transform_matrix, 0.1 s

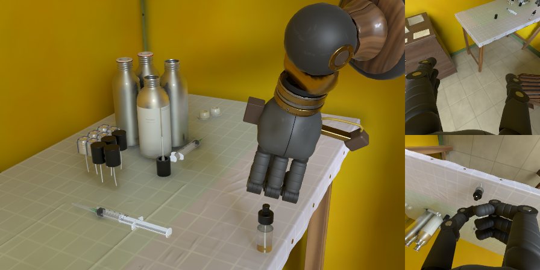R 344 -480 127, 4 -37 -93, 48 82 -31, 0, tips 0 0 145, 23 11 109, 0 12 108, -23 11 109. L 663 337 293, 28 -77 -58, -96 -25 -12, 126, tips 0 76 145, 23 -74 147, 0 -74 147, -23 -74 147. Camera 605 59 455, -27 -88 -40, -95 30 -1
right matrix: -0.879 0.475 0.042 0.344 0.427 0.823 -0.374 -0.480 -0.213 -0.311 -0.927 0.127; gripper: 0.000; thumb: 0.000 0.000 0.145; index: 0.023 0.011 0.109; middle: 0.000 0.012 0.108; ring: -0.023 0.011 0.109
left matrix: 0.052 -0.959 0.279 0.663 -0.590 -0.255 -0.766 0.337 0.806 -0.124 -0.579 0.293; gripper: 0.126; thumb: 0.000 0.076 0.145; index: 0.023 -0.074 0.147; middle: 0.000 -0.074 0.147; ring: -0.023 -0.074 0.147

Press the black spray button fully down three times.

right matrix: -0.878 0.476 0.047 0.346 0.426 0.823 -0.375 -0.483 -0.217 -0.310 -0.926 0.103; thumb: 0.000 -0.001 0.145; middle: 0.000 0.011 0.108
left matrix: 0.052 -0.959 0.278 0.663 -0.589 -0.254 -0.767 0.337 0.806 -0.124 -0.578 0.292
